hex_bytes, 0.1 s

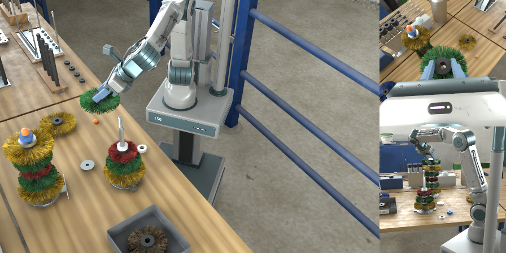R -256 766 1041, -69 71 10, 14 -1 99, 42. Base. Camera 1944, 3 65 76, 100 -5 0

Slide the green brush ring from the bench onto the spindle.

75F7CD766800800800B60800800800
